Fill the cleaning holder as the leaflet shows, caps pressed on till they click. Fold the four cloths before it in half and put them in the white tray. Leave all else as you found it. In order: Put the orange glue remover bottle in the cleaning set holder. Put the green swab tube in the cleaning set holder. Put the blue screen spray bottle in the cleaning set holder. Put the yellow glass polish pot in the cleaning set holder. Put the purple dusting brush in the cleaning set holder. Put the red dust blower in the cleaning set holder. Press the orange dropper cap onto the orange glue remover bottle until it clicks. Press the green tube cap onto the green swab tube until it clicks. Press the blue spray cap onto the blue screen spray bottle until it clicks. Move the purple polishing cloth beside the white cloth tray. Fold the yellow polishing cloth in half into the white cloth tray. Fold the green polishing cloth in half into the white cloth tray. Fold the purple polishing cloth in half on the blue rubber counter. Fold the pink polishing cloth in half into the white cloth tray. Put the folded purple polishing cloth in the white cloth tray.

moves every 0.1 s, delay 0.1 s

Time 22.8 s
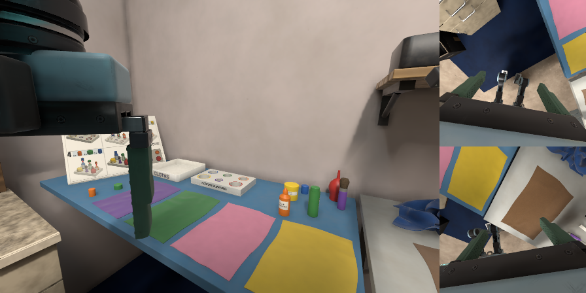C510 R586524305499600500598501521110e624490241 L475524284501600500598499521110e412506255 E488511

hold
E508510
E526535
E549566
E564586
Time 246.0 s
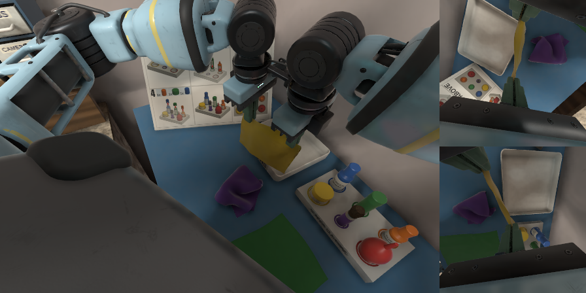C551 R547585321514598511578482560002e589537256 L525583340511599510425515436002e441540342 E536552

R524501526504510494500 L528500531505510495500
R523501524504509495500 L529501530504510495500e517500499
R523502519503507495500 L529501528504509495500e517499499
R521502515502504495500 L528502526504507495500e518500499
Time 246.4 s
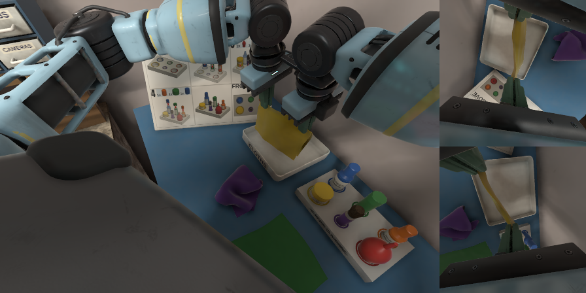C551 R557586332524596514584472547002e584537258 L537584353520597512417523449002e449542342 E536552

R521504512502502496500 L526503521503505495500
R520502511502502496500 L525500518503504495500
R520504509502501496500 L523502515503502496500
R518505508502501496500 L522503514503501496500
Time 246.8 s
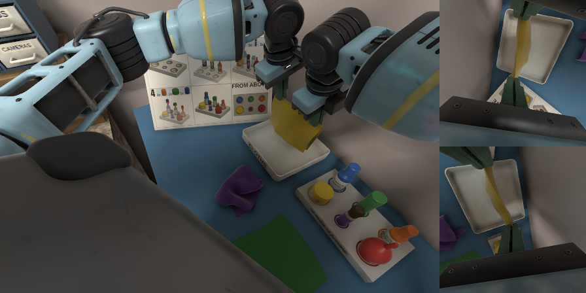C551 R566586337530594515584466543002e583536259 L549585361528595514415531456002e457542341 E536552

R518505507501501497500 L521504512503500496500
R516506506501500497500 L520505511502500496500
R514506505501500497500 L518505511502500496500
R512507505 L515506510502500497500
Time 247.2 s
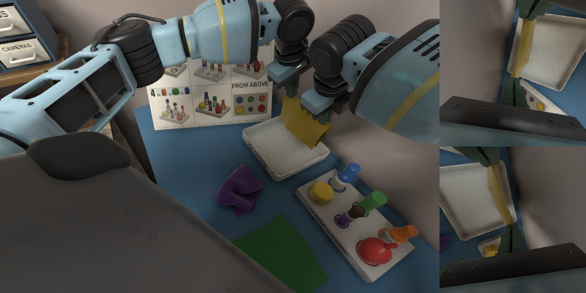C551 R573588341535592518582461542002e583537259 L558587366533593516417537458002e464544340 E536552

R508507503500500498500 L512506508502500497500
R506508502500500498500 L508507506502499498500
R504508501 L505508504502499498500
R503508500500500499500 L504509503
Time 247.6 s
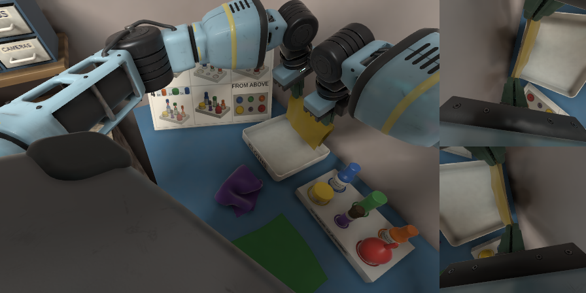C551 R576591343537591518581459541002e582539260 L563590368536591518418540459002e469546339 E536552

R502508500 L502508503
R502507499500501499500 L501506502
R501505499 L500505501501500499500
R500504499500500500500 L499503501
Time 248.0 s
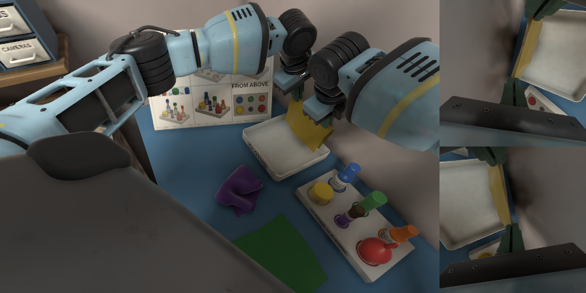C551 R577594343538591519581458540002e582541260 L565593369537591518418542460002e470548338 E536552

hold
L499501501500499500500
hold
L499500501
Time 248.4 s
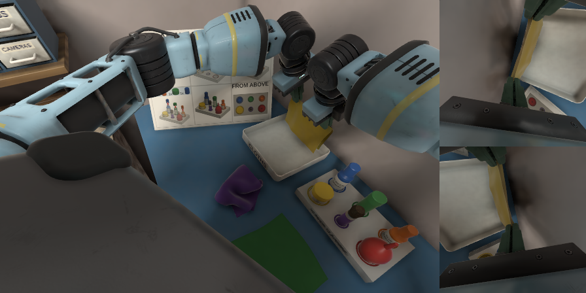C551 R577595343538591519581458540002e582541260 L565593369538591519419542460002e469548338 E536552

hold
hold
hold
hold
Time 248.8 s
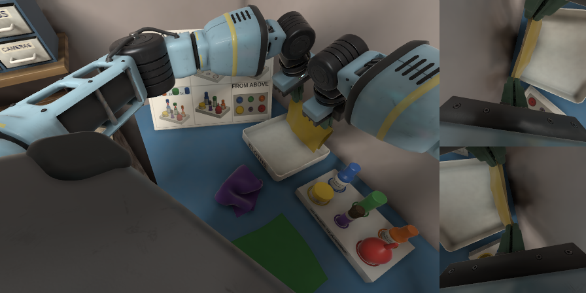C551 R577595343538591519581458540002e582541260 L565593369538591519419542460002e469548338 E536552

hold
hold
hold
hold
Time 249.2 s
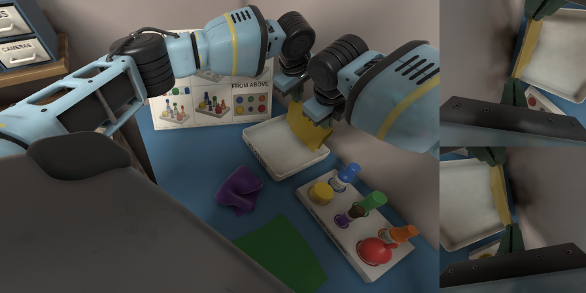C551 R577595343538591519581458540002e582541260 L565593369538591519419542460002e469548338 E536552

hold
hold
hold
hold
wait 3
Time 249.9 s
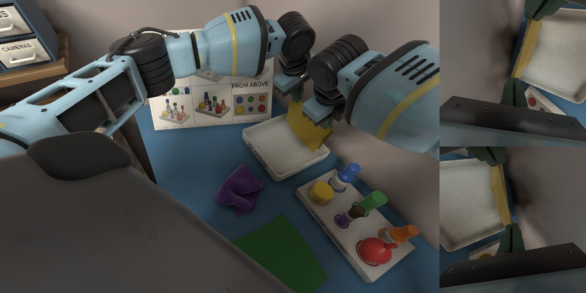C551 R577595343538591519581458540002e582541260 L565593369538591519419542460002e469548338 E536552

hold
hold
hold
hold
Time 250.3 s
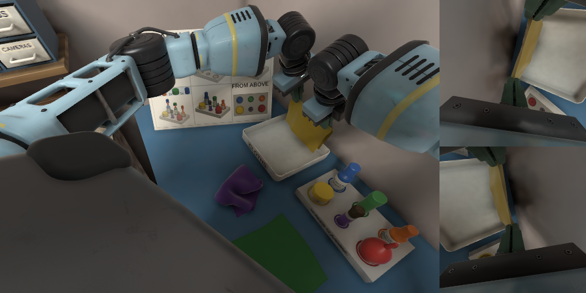C551 R577595343538591519581458540002e582541260 L565593369538591519419542460002e469548338 E536552

hold
hold
hold
hold
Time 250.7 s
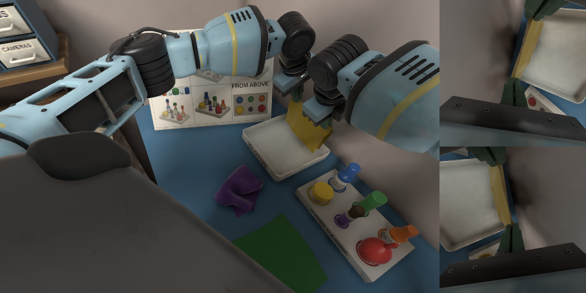C551 R577595343538591519581458540002e582541260 L565593369538591519419542460002e469548338 E536552

hold
hold
hold
hold
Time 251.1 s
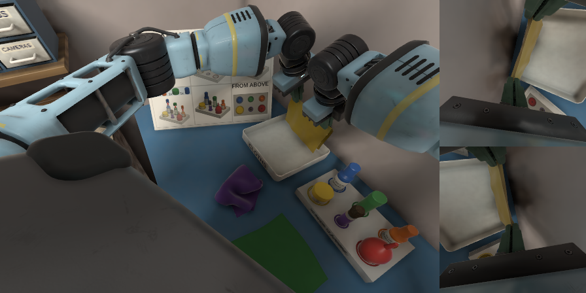C551 R577595343538591519581458540002e582541260 L565593369538591519419542460002e469548338 E536552

hold
hold
hold
hold
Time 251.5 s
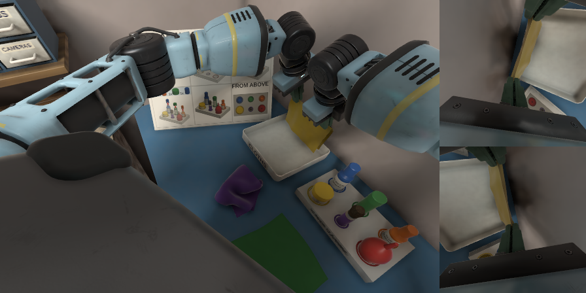C551 R577595343538591519581458540002e582541260 L565593369538591519419542460002e469548338 E536552

hold
hold
hold
hold
hold
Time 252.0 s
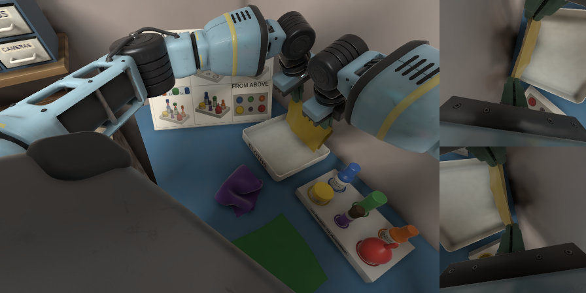C551 R577595343538591519581458540002e582541260 L565593369538591519419542460002e469548338 E536552

hold
R500501498
L498501501
R498503497 L497503500
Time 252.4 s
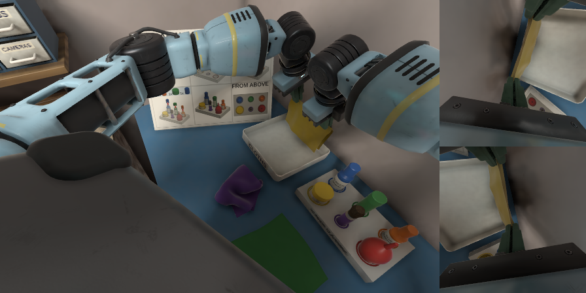C551 R577595343538591519581458540002e582541260 L565593369538591519419542460002e469548338 E536552

R497504497 L495504500
R496506496e501499499 L494505499
R494508495 L493506499
R493509494 L491508498
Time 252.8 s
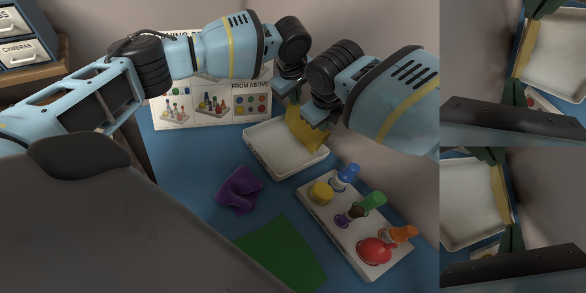C551 R576596342538591520581458540002e582542259 L563595368538591519419542460002e468549339 E536552

R492510494 L490510497
R491510493 L489510497
R489511493 L488510496
R489512493 L488510496
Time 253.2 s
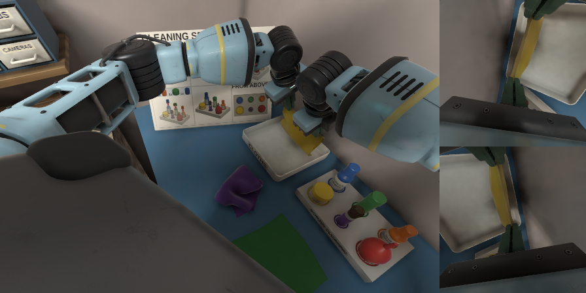C551 R572601340538591520581458540002e583543259 L559600366538591519419542460002e464552339 E536552

R489512492 L488511496e487502502
R488512492 L487512495e486502502
R488513492 L487512495
R488514492 L486513495
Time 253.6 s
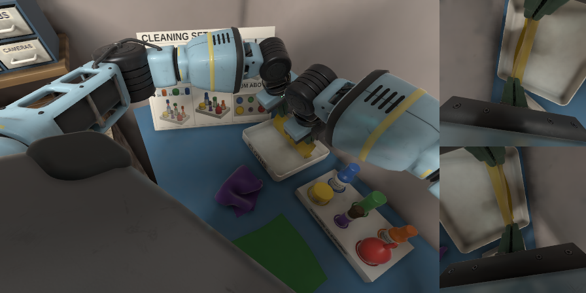C551 R567606338538591520581458540002e582546259 L555605364538591519419542460002e458553340 E536552

R488513492 L487513495
R488513493 L487513496
R489514493 L488512496
R490513493 L488511496
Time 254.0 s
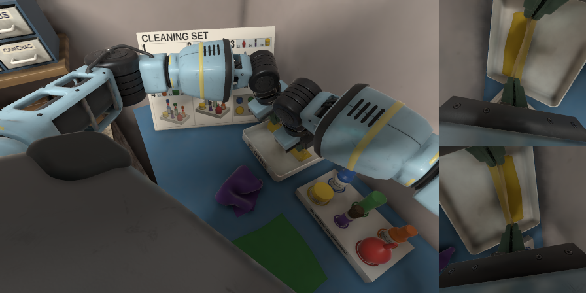C551 R562611336538591520581458540002e581549260 L550610362538591519419542460002e453556341 E536552

R490512493 L489511495
R490511493 L489511496
R490511493 L489510496
R491511494 L490510496
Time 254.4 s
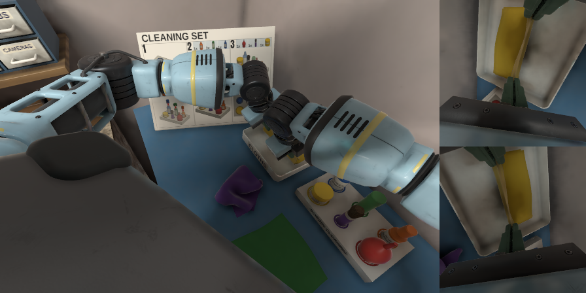C551 R558616333538591520581458540002e580552260 L545615360538591519419542460002e448558340 E536552

R491510494 L490510497
R491510494e497502501 L491509497
R492510494 L492508497
R494508495 L493507498
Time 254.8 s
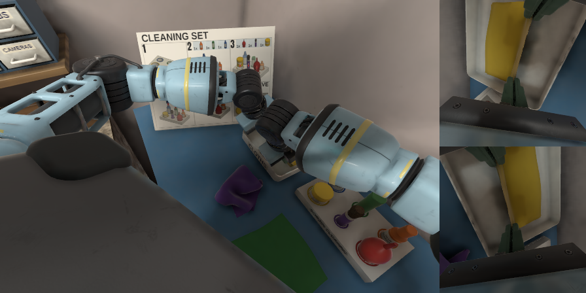C551 R554620332538591520581457540002e579554260 L542619358538591519419542460002e445560340 E536552

R495506496 L494505499
R497504497 L495504499
R498503497
hold
